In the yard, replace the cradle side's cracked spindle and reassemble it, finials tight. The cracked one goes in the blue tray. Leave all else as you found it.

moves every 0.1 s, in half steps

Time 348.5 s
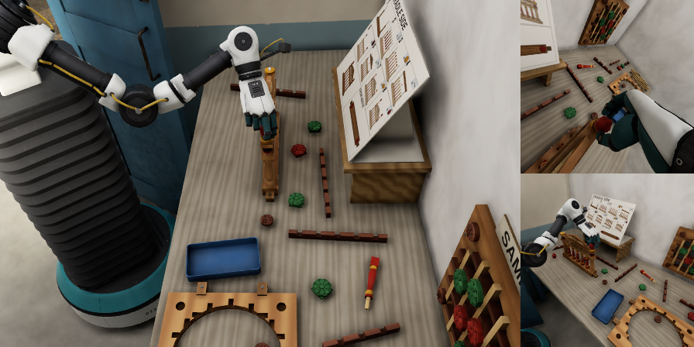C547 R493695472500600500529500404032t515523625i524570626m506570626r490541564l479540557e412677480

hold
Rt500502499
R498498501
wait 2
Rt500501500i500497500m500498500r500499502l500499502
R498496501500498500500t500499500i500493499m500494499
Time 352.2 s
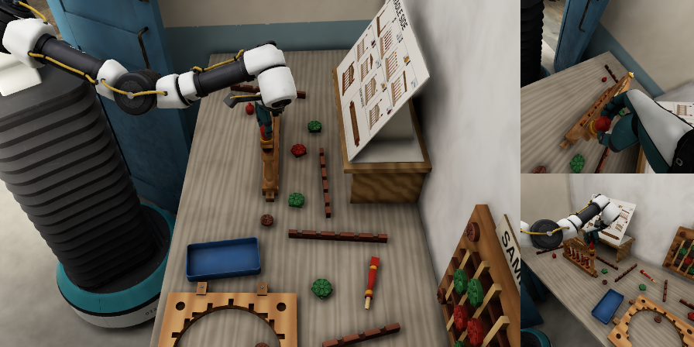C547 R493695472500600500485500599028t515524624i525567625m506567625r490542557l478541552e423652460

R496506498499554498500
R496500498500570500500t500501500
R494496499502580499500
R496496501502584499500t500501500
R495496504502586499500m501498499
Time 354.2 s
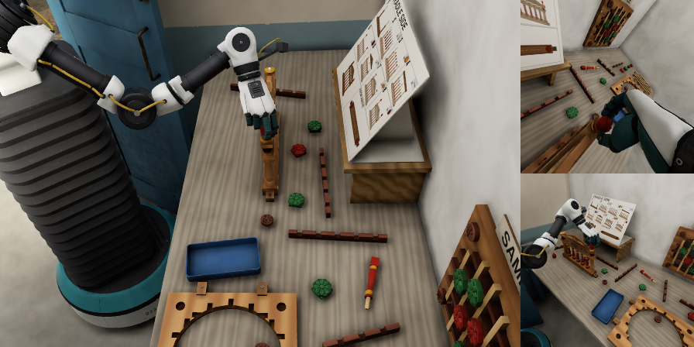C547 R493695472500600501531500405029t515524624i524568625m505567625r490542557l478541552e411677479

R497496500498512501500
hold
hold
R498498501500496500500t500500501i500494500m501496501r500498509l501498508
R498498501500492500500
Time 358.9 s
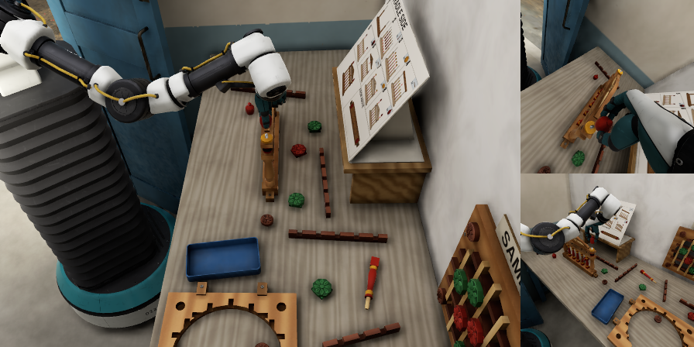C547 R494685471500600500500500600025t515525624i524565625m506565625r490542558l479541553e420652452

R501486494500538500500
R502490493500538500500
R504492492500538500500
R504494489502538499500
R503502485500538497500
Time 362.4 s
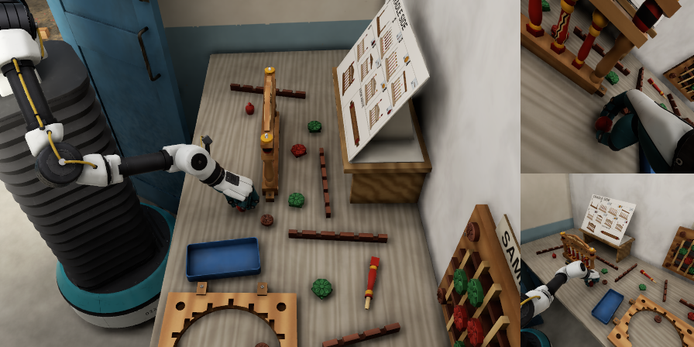C547 R473750455500600500600500496025t516525625i524565625m506565625r490541559l478540554e374679432

hold
Rt500504499i499498500m500498499
Rt500501500i500499500m500499500
Rt500498500i500501500m500502500
Rt500496500i500504500m500504500
Rt500494500i500508500m500508500r500500501l500500501
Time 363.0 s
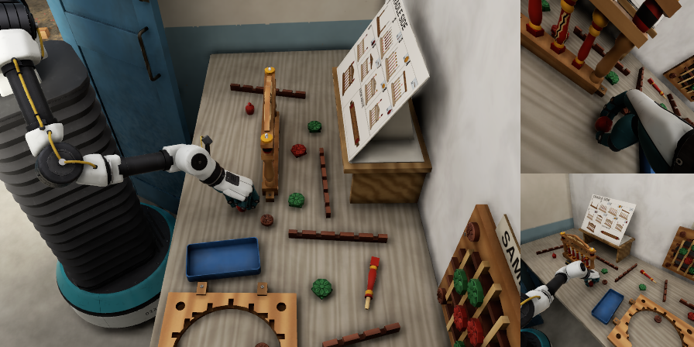C547 R473750455500600500600500496029t516523625i524567626m506567625r490541559l478540554e374679432

Rt500493500i500510500m500510500r500500502l500499502
Rt499496500l500499504
Rr500500502l501499504
Rt499500500i499501500r500500502
Rt500501500
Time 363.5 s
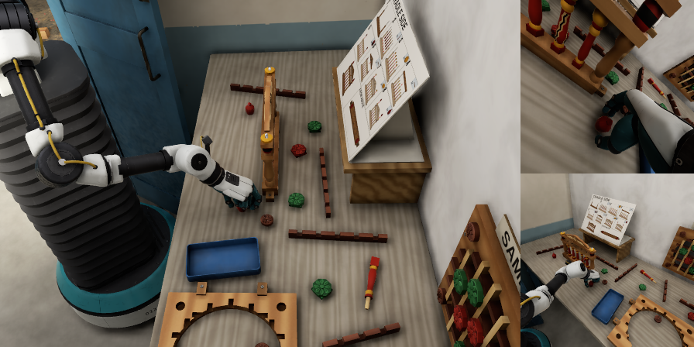C547 R473750455500600500600500496045t515517625i524576626m506576625r490541563l479539559e374679432

R500492503r500500502l500500501
R500478503r500500502
R501460502
R501446502r500500502
R506438498r500499501
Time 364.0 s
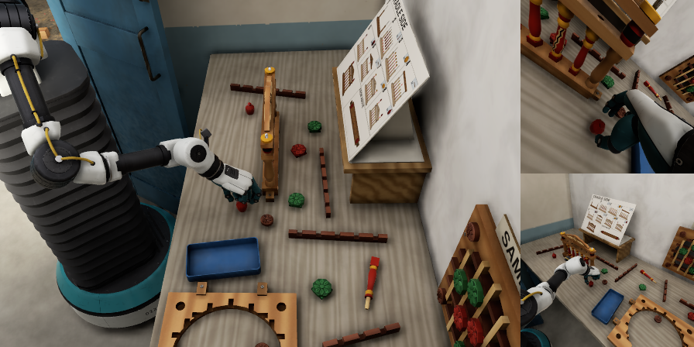C547 R473742455500600500600500496044t515518625i523576626m506576625r490541565l479539559e376674427

R522426496500504500500
R539416495500506500500
R550410496500506500500
R556402500500506500500
R555398508498506501500
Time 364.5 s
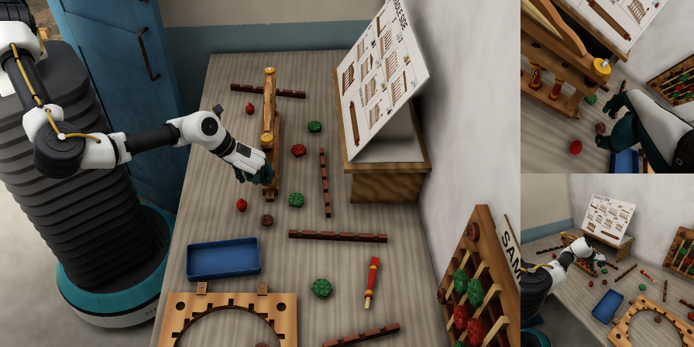C547 R485721454500600500600500491044t515518625i523576626m506576625r490540566l479539559e387657421

R549396517498506501500
R542398531
R533406543500500500500
R522420554500496500500
R512438561500492500500
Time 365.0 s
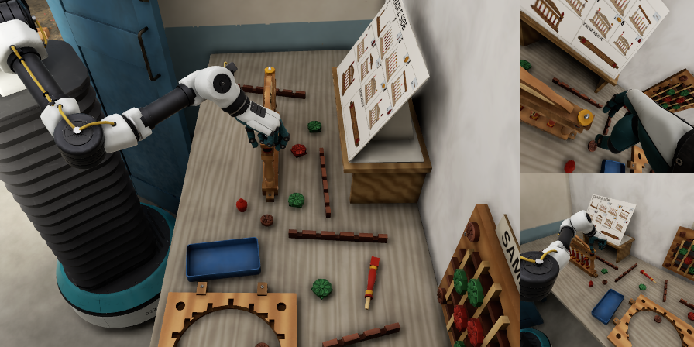C547 R494698464500600500600500491044t515518625i523576626m506577625r490540566l479539559e396658428

R502466557499490498500
R496490546499492498500
R495516529
R497530515500498500500
R498534504
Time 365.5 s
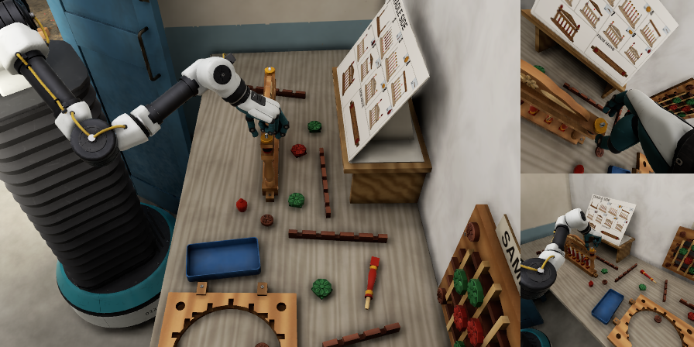C547 R494699472500600500600500496044t515518625i523576626m506577625r490540566l479539559e398669438

R498526501
hold
hold
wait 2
Rt500503500i500497500m500497500
R498498501t500506500i500494500m500495500
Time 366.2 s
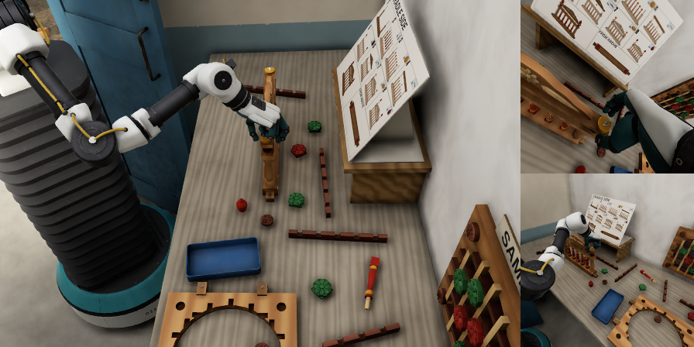C547 R494702472500600500600500496041t515519625i523575626m506575625r490540566l479539559e397671439

hold
Rt500505500i500494500m501495500
Rt500505500i500494500m501495500
Rt500505500i500494500m500495500
Rt500501500i500494500m500495500
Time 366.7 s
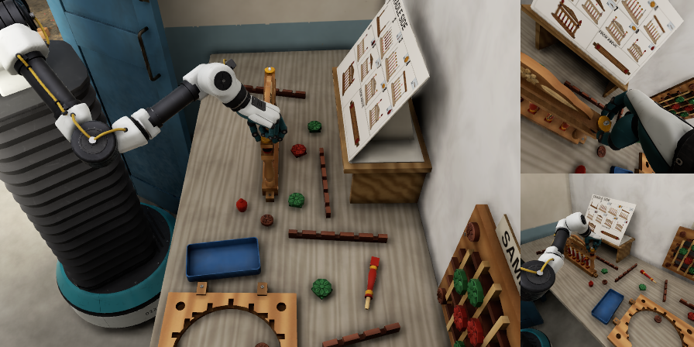C547 R493702472500600500600500496028t515525625i524567626m506568626r490540566l479539559e397671439

Ri500499499m500495500
Rt500505499i500497499m500499499
Rt501511498i500496499m500499499r500500499l500500499
Rt501512497i500495499m500498498r500500497l501500497
R498484501i499495499
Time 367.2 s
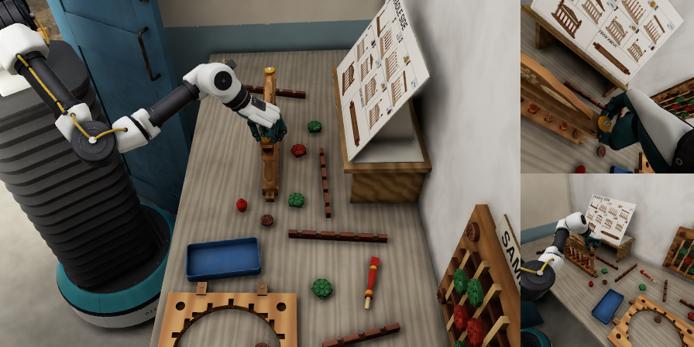C547 R493702472500600500600500496026t515526625i524566626m507567625r490540564l479539558e397671439

R498468501t501509498r500500497
R497454502r500500497l500500498
R494446505l500500498
R483456511r500500497l500500498
R469472519
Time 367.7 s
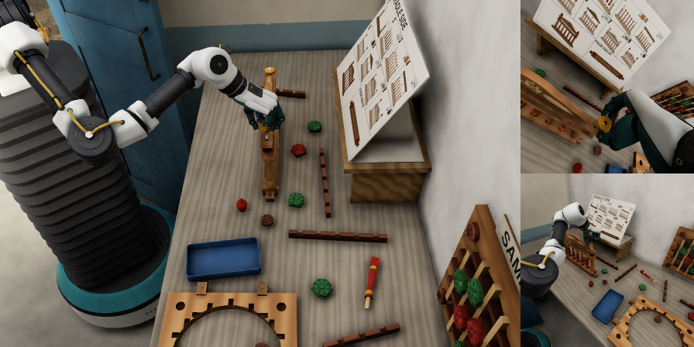C547 R491692473500600500600500496026t515526625i524566626m507567625r491540560l479539554e399665435

R451492531r499501498l500501498
R434508539500498500500
R425530541500494500500
R429548536501490502500r500501499l500501499
R440568524501486502500
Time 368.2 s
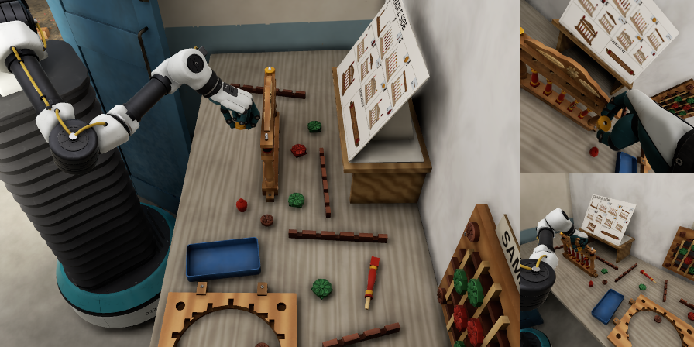C547 R475699482500600500600500501026t515526625i524566626m507567625r490541558l478540553e392661426

R448586515501484502500
R458598508500482500500
R464604500500482500500
R472606494500482500500
R475608491500482500500
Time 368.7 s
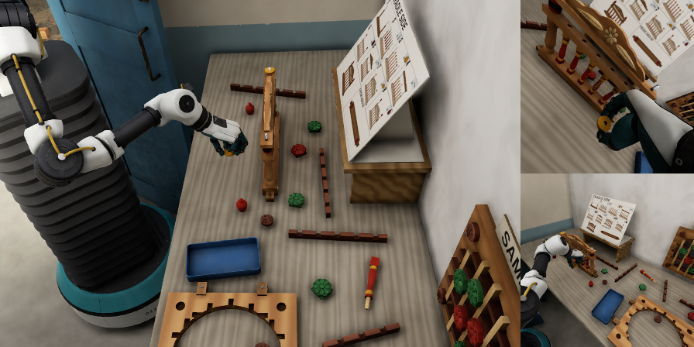C547 R465726481500600500599500517026t515526625i524566626m507567625r490541558l478541552e378673428

R480606488500484500500
R485600484500486500500
R492590486500490500500
R495574494500494500500
R498552501
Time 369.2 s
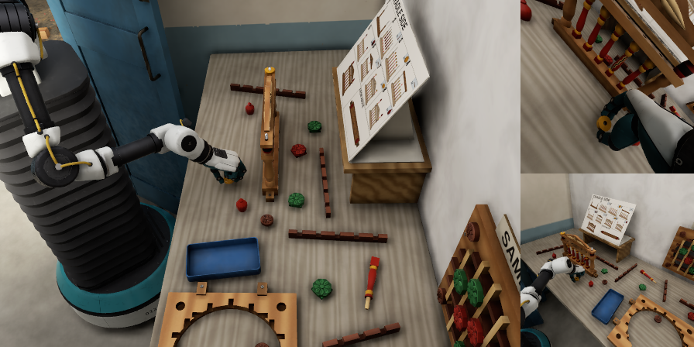C547 R462749478499600500597500526026t515526625i524566626m507567625r490541558l478541552e368685436

R498536501
R501516502
hold
hold
hold
Rt501506499i500496499m500498500r500501500
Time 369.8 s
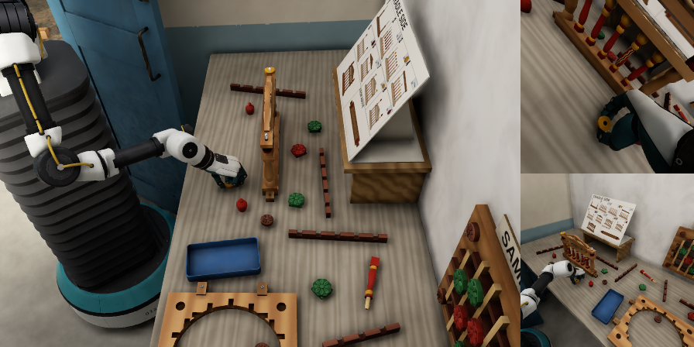C547 R463753478500600500597500526026t515526625i524566626m507567625r490541558l478541552e367688440

Rt500501500i500499500m500499500r500501500
R500498503t500498500i500502500m500502500r500499500
Rt500496500i500504500m500504500r500499500
Rt500494500i500509500m500507500r500499501l500500501
Rt500493500i500510500m500507500r500500503l500499504
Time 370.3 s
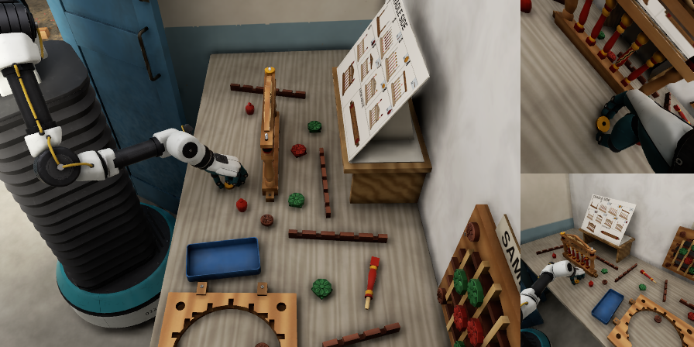C547 R463753478500600500597500526037t515521625i524572626m507572625r490541558l478541553e367688440

Rt500495500i500507500r500500504l500499503
Rt500498500i499504499
Ri500500499r500500502l500500502
Ri500499500r500500502
R498492501r500500502
R498478504r500500502l501500502
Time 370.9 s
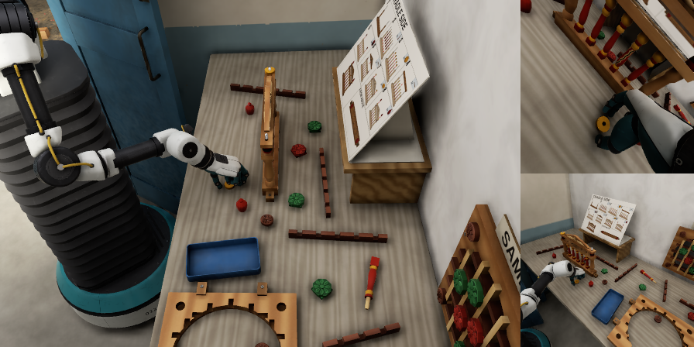C547 R463753478500600500597500526044t515517625i524577626m507576625r490541563l478540557e367688440

R499460511r500500502
R500444526500502500500r500500502
R499432544500504500500l500500501
R501422563500506500500r500499501
R502416574500508500500l500499501
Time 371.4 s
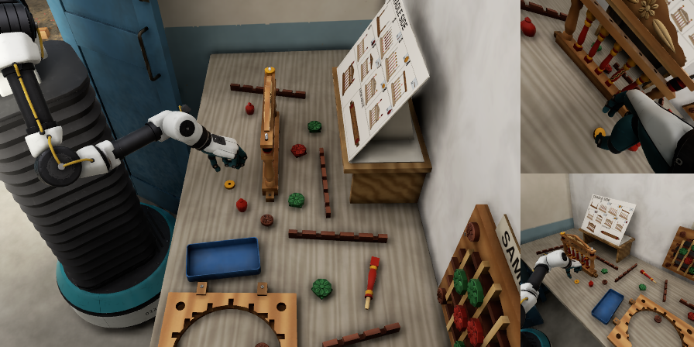C547 R462738486500600500597500523044t515517625i524576626m507576625r490541566l478540559e369687440

R504416576500508500500
R508416578500508500500
R512418577498508501500
R518420578498508501500
R520422578500508500500
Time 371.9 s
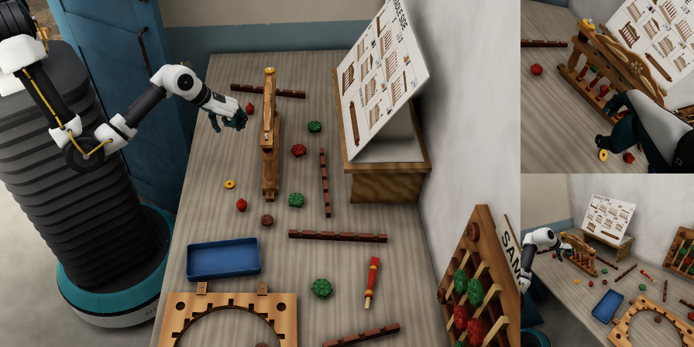C547 R465717506500600500599500516044t515517625i524576626m507576625r490540566l478539560e376697464

R524424580500510500500
R530424581500510500500
R536428578498510501500
R543432581498510501500
R549438581500510500500
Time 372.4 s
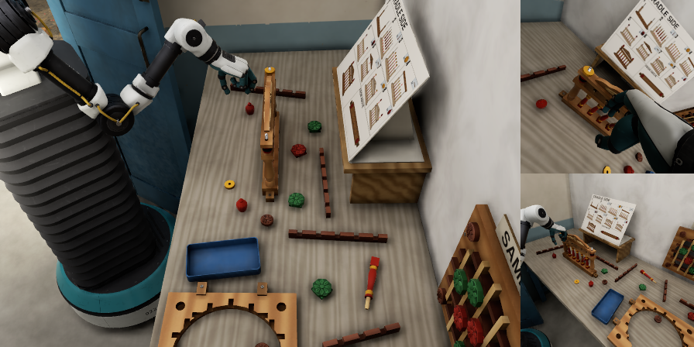C547 R474699526499600500600501507044t515517625i524576626m507576625r490540566l478539560e388694499

R554448579499510498500
R562458579499510498500
R565476573500510497500
R564494562500508497500
R559512546502506499500
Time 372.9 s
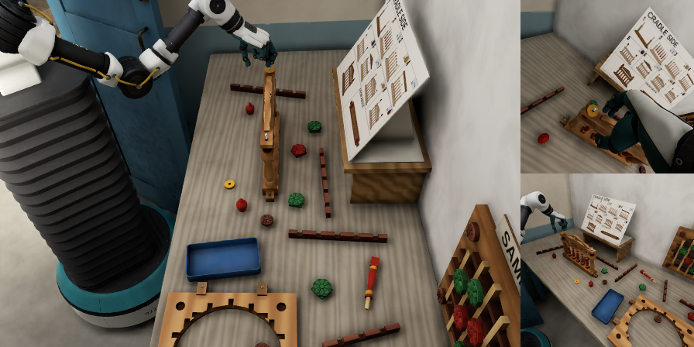C547 R490691545500600499600500498043t515517625i524576626m507576625r490540566l478539560e400680519

R545524528502504499500
R525538513
R509542505500502497500
R500538500
R497526500
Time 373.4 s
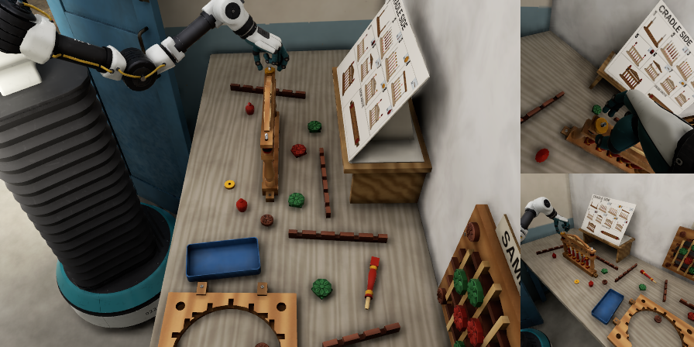C547 R497699550500600500600500496043t515517625i524576626m507576625r490540566l478539560e402677521

hold
R497500500
R497498500500500500500
hold
hold
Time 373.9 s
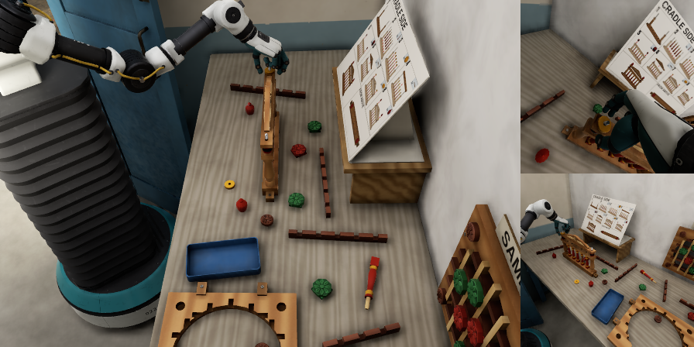C547 R497702550500600500600500496043t515517625i524576626m507576625r490540566l478539560e402678520

hold
R496494501
hold
hold
R496496501
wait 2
R497496500t500503500i500497500m500498500
Rt500506500i500494500m500495500
